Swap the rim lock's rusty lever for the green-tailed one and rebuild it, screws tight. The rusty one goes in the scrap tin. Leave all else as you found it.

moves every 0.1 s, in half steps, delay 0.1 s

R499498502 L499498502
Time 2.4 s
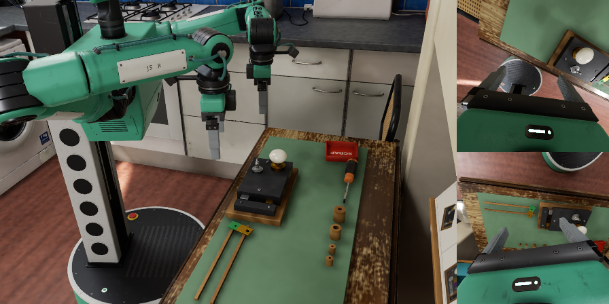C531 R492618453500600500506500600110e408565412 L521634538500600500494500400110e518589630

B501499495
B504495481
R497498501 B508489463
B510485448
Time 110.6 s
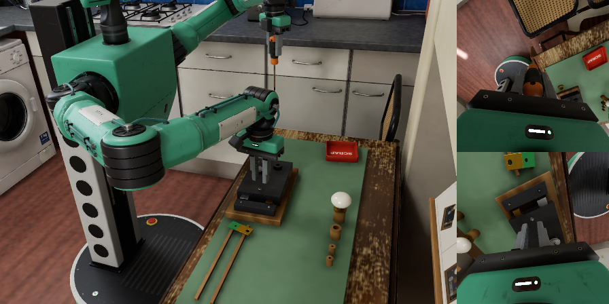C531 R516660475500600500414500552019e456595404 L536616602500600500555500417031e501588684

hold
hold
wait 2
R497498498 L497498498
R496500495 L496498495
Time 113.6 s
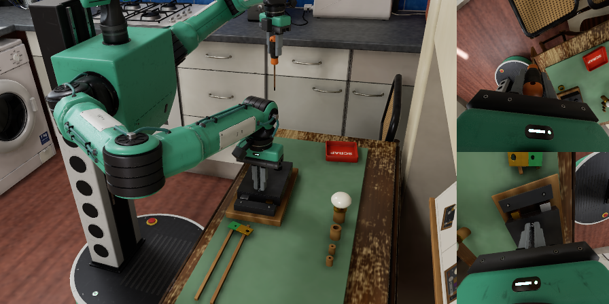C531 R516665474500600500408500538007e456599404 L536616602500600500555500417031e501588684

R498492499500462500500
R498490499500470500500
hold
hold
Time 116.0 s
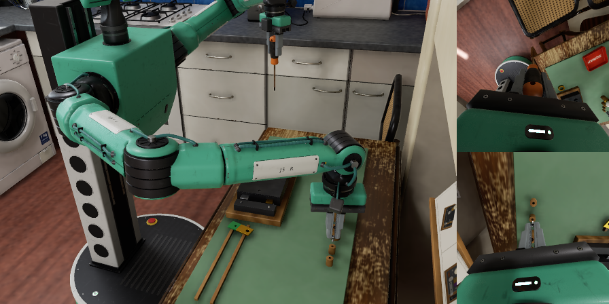C531 R554668427499600500401499510007e463603409 L536616601500600500555500417031e501588684

hold
R497498501
hold
R497500501
R497502501
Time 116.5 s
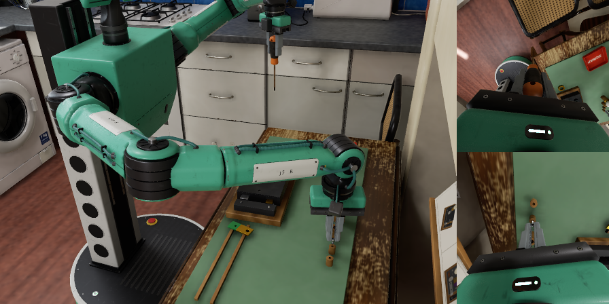C531 R554669427500600500401500510007e463604409 L536616601500600500555500417031e501588684

R497504501501500498500
R497506501
R497508501
R500508500
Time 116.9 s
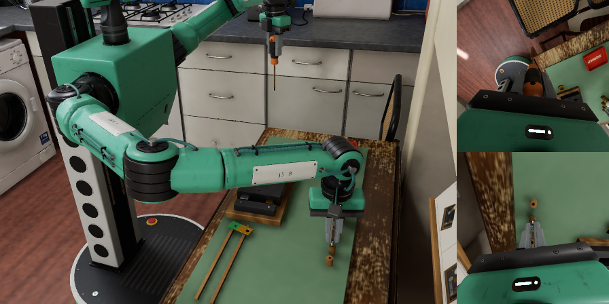C531 R554671428500600500401500510007e463605408 L536616601500600500555500417031e501588684

R500508500
R498508499
R497508501
R497508501
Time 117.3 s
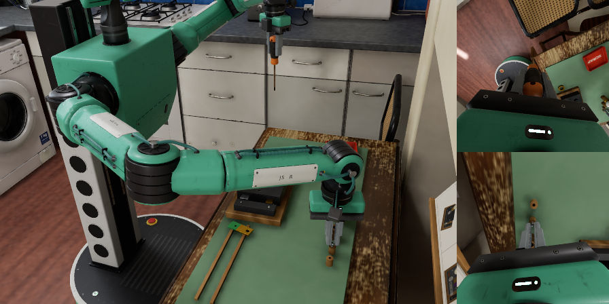C531 R554673428500600500401500510007e463606408 L536616601500600500555500417031e501588684

R498508499
R498508499
R497506501
R497508501
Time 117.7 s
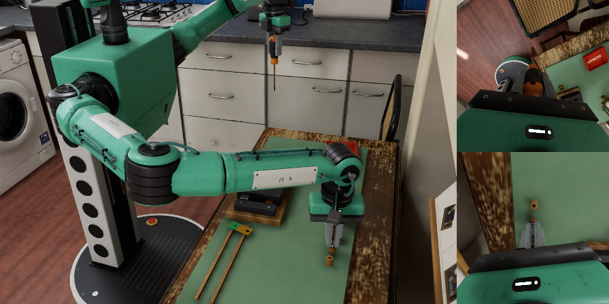C531 R554674428501600500401501510007e463607408 L536616602500600500555500417031e501588684

hold
R498500499
hold
hold
hold
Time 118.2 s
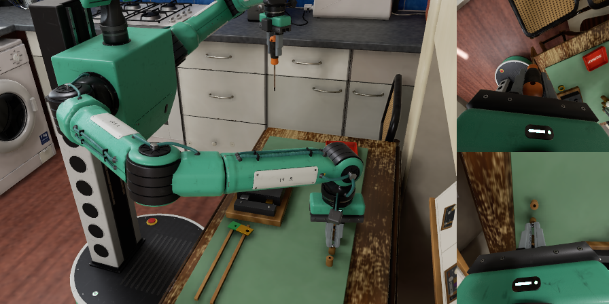C531 R554674428500600500401500510007e463607409 L536616601500600500555500417031e501588684

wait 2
R496500500500500500512
hold
R497498501
hold
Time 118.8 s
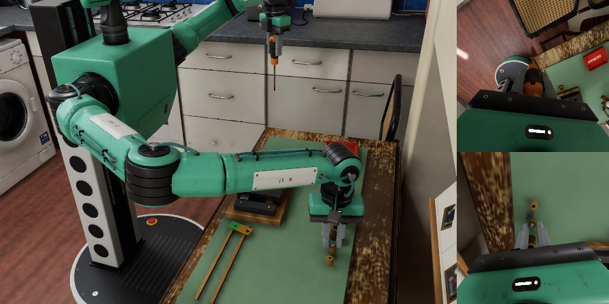C531 R554674428500600500401500510019e463607408 L536616601500600500555500417031e501588684

hold
hold
R498494499
R498482499
R498464499
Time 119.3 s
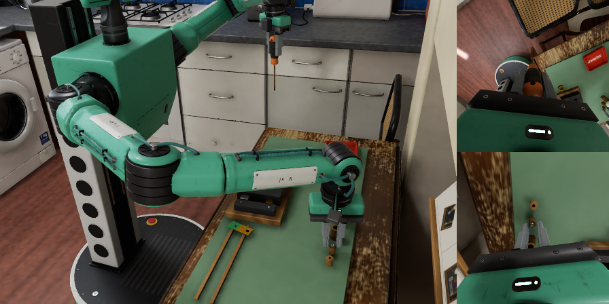C531 R554673428500600500401500510019e463606408 L536616601500600500555500417031e501588684

R497436501
R495418504
R492420516500504500500e498462503
R485438535500506500500
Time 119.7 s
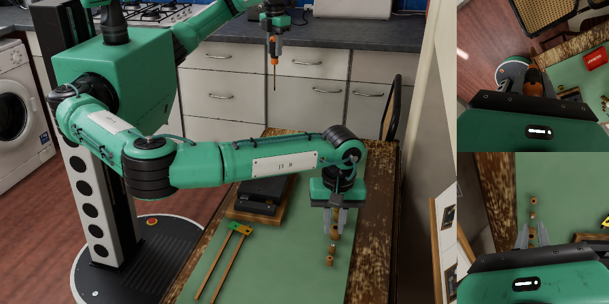C531 R554662428500600500401500510019e462602408 L536616601500600500555500417031e501588684

R474462559500510500500
R466482580500512500500
R463492592500514500500
R462496597502516501500e511492509
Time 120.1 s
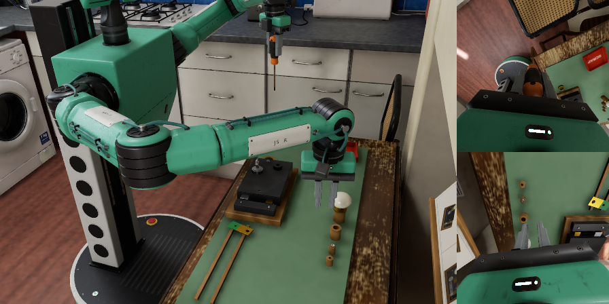C531 R549653442501600500402501518019e462596408 L536616601500600500555500417031e501588684

R462498597502516501500e515486514
R461500596502514501500
R460500597500514500500
R461498596500516500500
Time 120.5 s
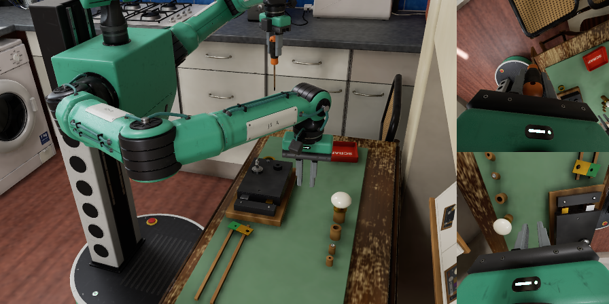C531 R542653461500600500404500528019e464594410 L536616602500600500555500417031e501588684

R461498596502516501500
R462498594502514501500
R462498594502514501500e534488536
R462498594500516500500
